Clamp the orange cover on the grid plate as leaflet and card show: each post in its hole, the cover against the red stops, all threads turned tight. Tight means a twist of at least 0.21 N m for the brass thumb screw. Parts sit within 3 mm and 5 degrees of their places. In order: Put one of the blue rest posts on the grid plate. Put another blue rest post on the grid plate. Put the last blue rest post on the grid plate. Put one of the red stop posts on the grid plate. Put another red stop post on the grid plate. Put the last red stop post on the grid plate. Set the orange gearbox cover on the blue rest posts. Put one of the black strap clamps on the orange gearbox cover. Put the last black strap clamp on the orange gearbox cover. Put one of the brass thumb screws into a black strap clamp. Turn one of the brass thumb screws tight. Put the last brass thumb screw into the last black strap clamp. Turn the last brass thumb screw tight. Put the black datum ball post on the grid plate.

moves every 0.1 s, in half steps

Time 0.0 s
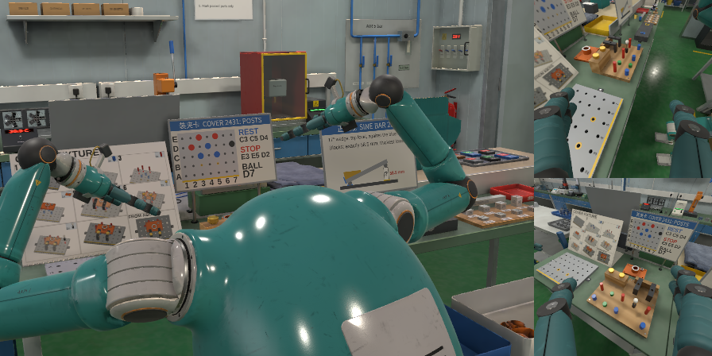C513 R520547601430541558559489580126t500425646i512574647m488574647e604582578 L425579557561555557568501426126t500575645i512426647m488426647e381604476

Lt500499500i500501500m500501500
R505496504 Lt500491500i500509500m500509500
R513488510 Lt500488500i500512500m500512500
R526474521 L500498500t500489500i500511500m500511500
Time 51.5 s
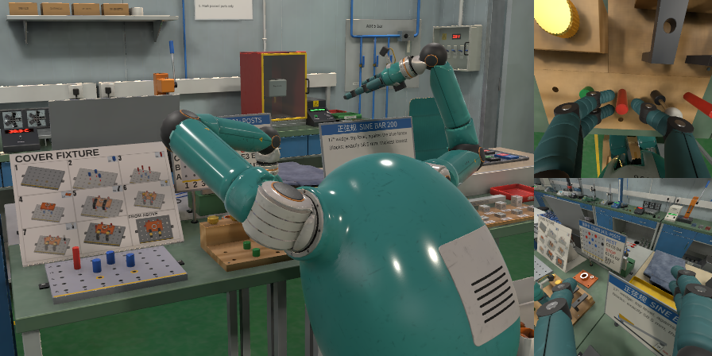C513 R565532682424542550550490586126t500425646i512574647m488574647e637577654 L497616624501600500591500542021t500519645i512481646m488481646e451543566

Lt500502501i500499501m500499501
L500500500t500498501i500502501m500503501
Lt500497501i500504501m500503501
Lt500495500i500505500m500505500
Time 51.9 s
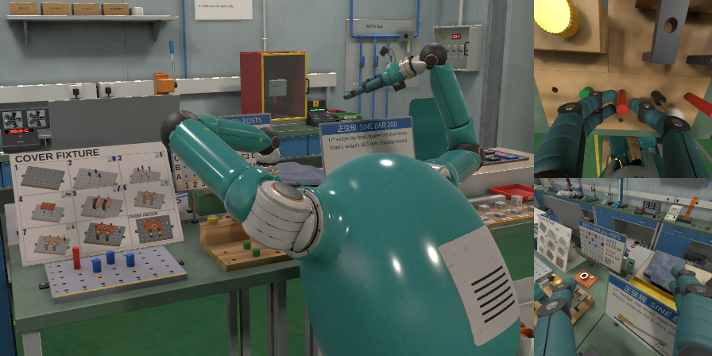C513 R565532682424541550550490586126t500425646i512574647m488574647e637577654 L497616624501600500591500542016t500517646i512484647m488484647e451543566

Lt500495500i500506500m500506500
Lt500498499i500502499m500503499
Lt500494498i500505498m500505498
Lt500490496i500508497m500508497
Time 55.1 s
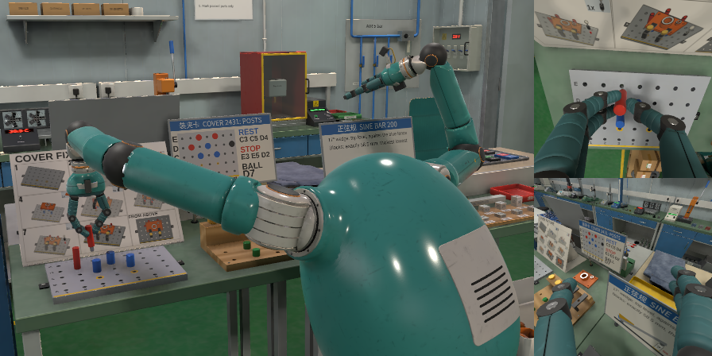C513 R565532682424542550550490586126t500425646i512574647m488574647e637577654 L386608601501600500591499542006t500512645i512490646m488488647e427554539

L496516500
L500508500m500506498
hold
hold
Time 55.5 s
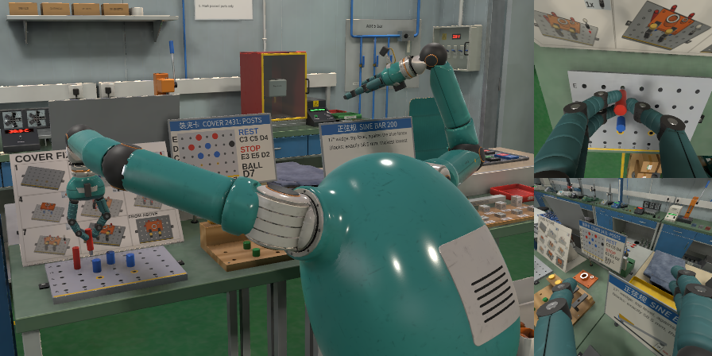C513 R565532682424541550550490586126t500425646i512574647m488574647e637577654 L386610601500600500591500542005t500512645i512490646m488489646e427556539

L500500500
Li500504499m500505499
Li500503499
Lt500495498
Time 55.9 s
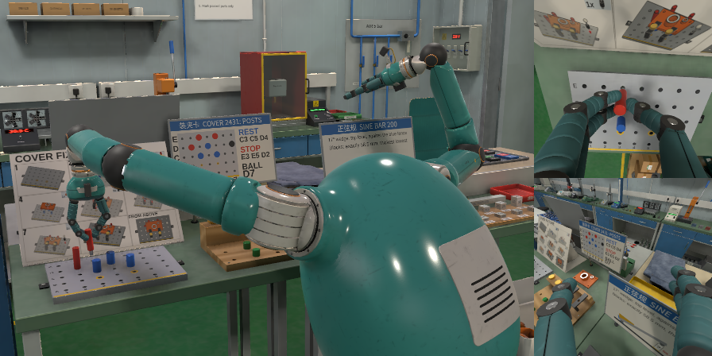C513 R565532682424541550550490586126t500425646i512574647m488574647e637577654 L386610601500600500591500542006t500512645i512490646m488488647e427556539

Lm500504498
Lt500497498i500502499m500503498
L500502500t500498499m500502499
L502508501498500506500t500497499m500503499
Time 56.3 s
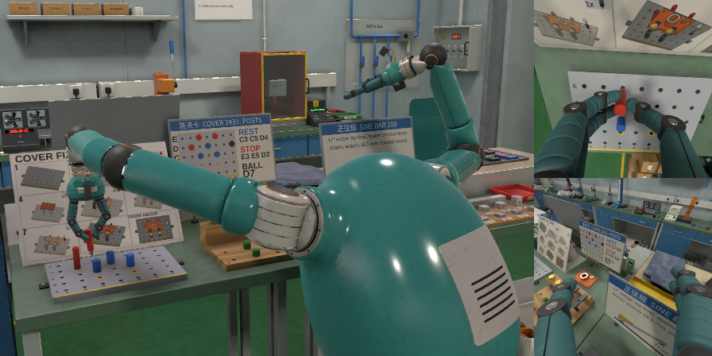C513 R565532682424541550550490586126t500425646i512574647m488574647e637577654 L386610601500600499591500542006t500513645i512490646m488488647e427556539

L506516502494500509500t500494498i500504498m500505498
L506516502495500507500t500492497i500505498m500507498
L504516501497500503500
L500514500
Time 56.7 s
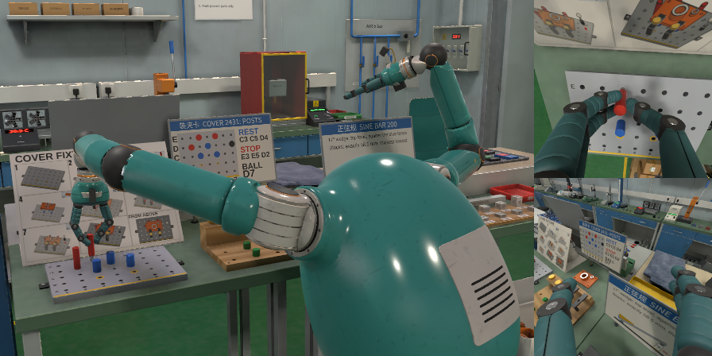C513 R565532682424541550550490586126t500425646i512574647m488574647e637577654 L387614601496600496591505542005t500512645i512490646m488489647e427556538

L500512500m500506498
L500506500t500494498i500504499m500505498
L500502500t500495498
Li500503499m500504498
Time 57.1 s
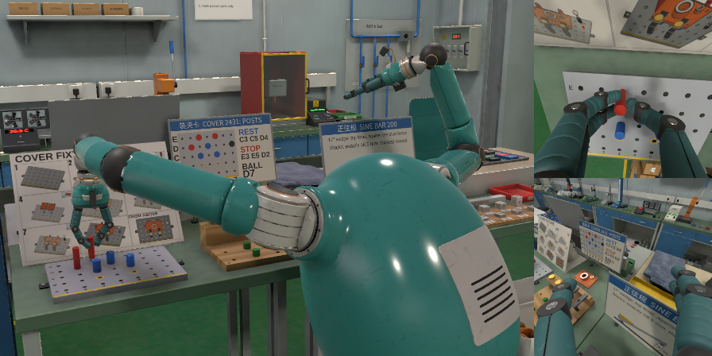C513 R565532682424541550550490586126t500425646i512574647m488574647e637577654 L387615601496600496591505542006t500512645i512490646m488489647e426557538

Lt500496498
Lt500496499i500502499m500503499
L500504500m500504499
L500508500t500495498i500503499m500504498
L500510500
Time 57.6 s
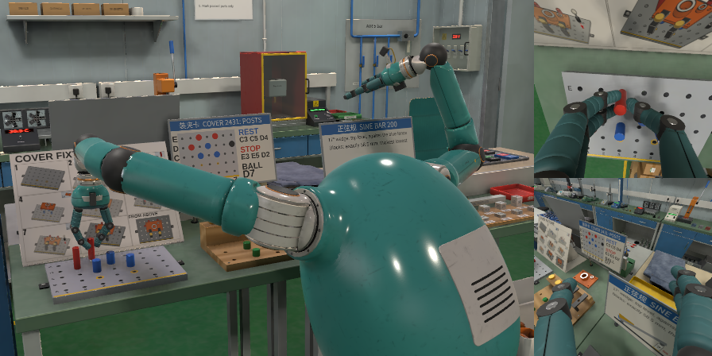C513 R565532682424541550550490586126t500425646i512574647m488574647e637577654 L387616601496600496591505542006t500512646i512490646m488488647e426557538

L500508500t500497499i500502499m500503499
Lt500499500i500501500m500501500
L500502500t500501500i500499500m500499500
Lt500502500i500498500m500498500
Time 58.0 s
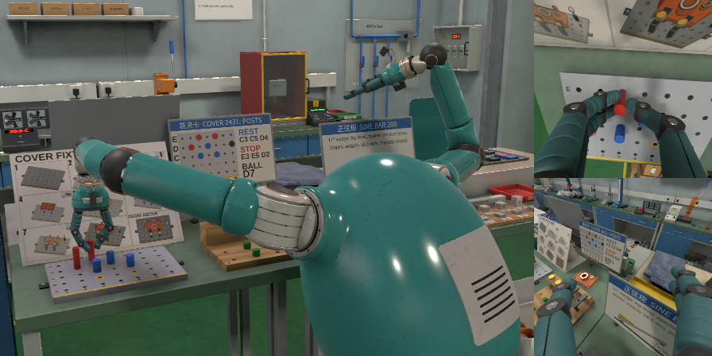C513 R565532682424541550550490586126t500425646i512574647m488574647e637577654 L387617601496600496591505542008t500513646i512489646m488487647e426558538

Lt500504500i500496500m500497500
Lt500505500i500495500m500496500
Lt500510500i500489500m500490500
Li500491500m500492500
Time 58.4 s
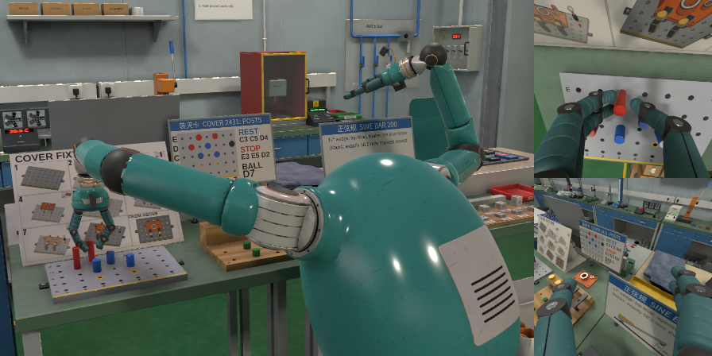C513 R565532682424541550550490586126t500425646i512574647m488574647e637577654 L387617601496600496591505542022t500521646i512482646m488480647e426558538

hold
hold
hold
L500498500
L500496500
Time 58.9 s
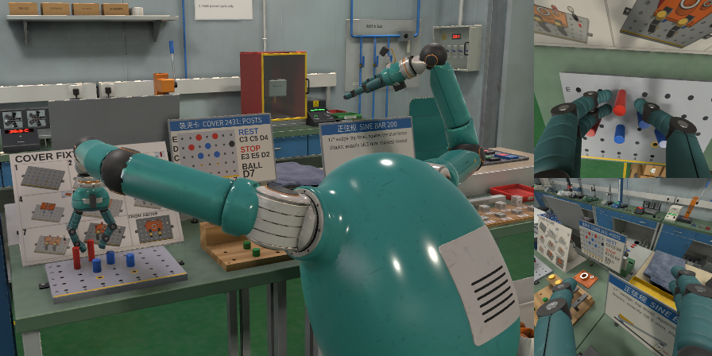C513 R565532682424541550550490586126t500425646i512574647m488574647e637577654 L387617601496600496591505542030t500524646i512477646m488477647e426558538

L500482500
L500466500
L506448502
L517438505
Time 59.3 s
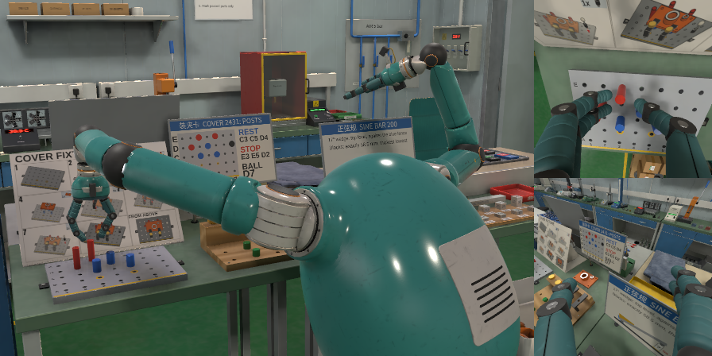C513 R565532682424541550550490586126t500425646i512574647m488574647e637577654 L388608601496600497591505542030t500524646i512477646m488477647e427555539

L547450512e508464490
L574472518e507464483
L594490524e504476484
L603496527501500498500e504484491
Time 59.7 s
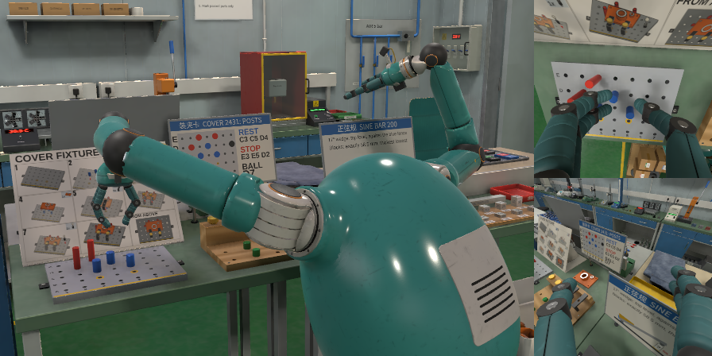C513 R565532682424541550550490586126t500425646i512574647m488574647e637577654 L404603605495600497591506542030t500524646i512477646m488477647e428548536

L605500528e506486500
L605500528e510486508
L605502528501500498500e511488517
L605500528e515486523
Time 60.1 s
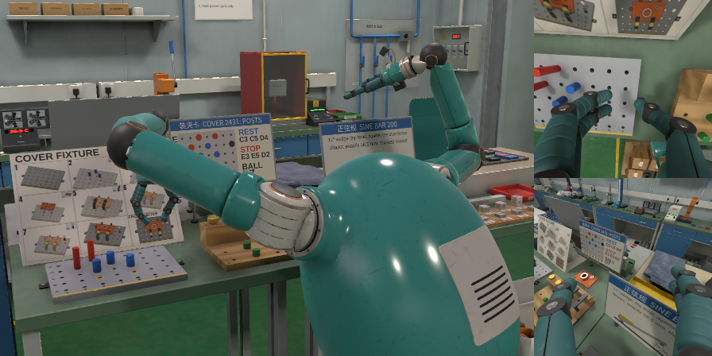C513 R565532682424541550550490586126t500425646i512574647m488574647e637577654 L428603611496600497591505542030t500524646i512477646m488477647e430545538

L605500528501500496500
L606502526
L605498528
L605500528501500498500
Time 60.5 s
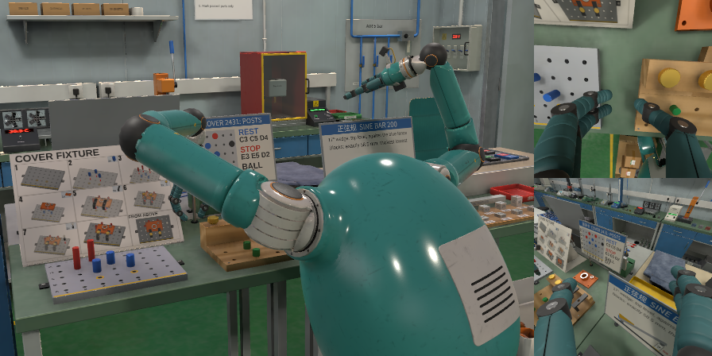C513 R565532682424542550550490586126t500425646i512574647m488574647e637577654 L451603618497600498591504542030t500524646i512477646m488477647e434542545

L605500528
L603500527501500498500e538486547
L605500528e543484549
L606500526501500498500e545490550
